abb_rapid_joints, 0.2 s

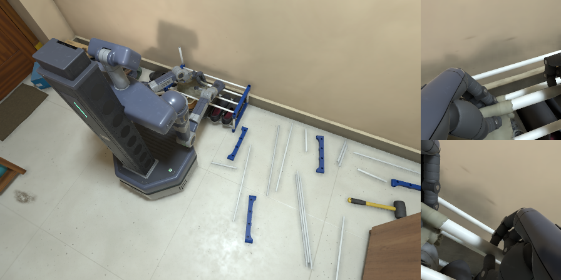R joints -11 9 7 84 -6 -32 9, 592 -166 250, 40 4 -92, 92 -3 40, 2, tips 17 34 106, 19 57 107, 6 45 63, -10 43 56, -22 42 51. L joints -7 29 -24 67 15 -48 39, 586 -57 255, 1 -50 -87, -100 -2 0, 2, tips 14 -36 125, 22 -57 128, 4 -49 124, -13 -47 122, -29 -50 110. Torso joints 41. Base. Camera -406 -697 1586, 40 26 -88, 46 -89 -5
T_ROB_R: MoveAbsJ [-10.8,9.1,7.3,83.6,-5.9,-32.2,8.6], vmax, fine, tool0;
T_ROB_R: g_MoveTo 2.2;
T_ROB_R: Set_thumb [17.4,33.7,106.1];
T_ROB_R: Set_index [18.8,57.1,107.1];
T_ROB_R: Set_middle [6.3,44.8,62.5];
T_ROB_R: Set_ring [-9.9,43.1,55.8];
T_ROB_R: Set_little [-21.7,41.7,51.1];
T_ROB_L: MoveAbsJ [-6.6,29.1,-24.2,66.6,14.9,-47.5,39.0], vmax, fine, tool0;
T_ROB_L: g_MoveTo 2.1;
T_ROB_L: Set_thumb [14.2,-36.1,125.1];
T_ROB_L: Set_index [22.0,-57.4,127.5];
T_ROB_L: Set_middle [4.0,-48.9,123.9];
T_ROB_L: Set_ring [-12.8,-46.7,121.9];
T_ROB_L: Set_little [-28.6,-49.8,109.6];
Set_torso [41.3];
Set_base [0.0,0.0,0.0];

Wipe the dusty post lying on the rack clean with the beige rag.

T_ROB_R: MoveAbsJ [-9.1,8.9,7.4,83.8,-2.8,-32.2,5.1], vmax, fine, tool0;
T_ROB_R: g_MoveTo 0.0;
T_ROB_R: Set_thumb [22.3,52.8,95.1];
T_ROB_R: Set_index [22.7,38.4,95.0];
T_ROB_R: Set_ring [-10.0,43.4,55.5];
T_ROB_R: Set_little [-21.3,41.7,51.2];
T_ROB_L: MoveAbsJ [-7.2,29.3,-24.4,66.5,14.6,-47.5,39.6], vmax, fine, tool0;
T_ROB_L: g_MoveTo 0.0;
T_ROB_L: Set_thumb [16.5,-53.3,119.6];
T_ROB_L: Set_index [20.2,-41.9,122.4];
T_ROB_L: Set_middle [4.1,-47.8,123.4];
T_ROB_L: Set_ring [-12.8,-46.5,121.9];
T_ROB_L: Set_little [-27.9,-49.2,109.4];
Set_base [0.1,0.0,0.0];
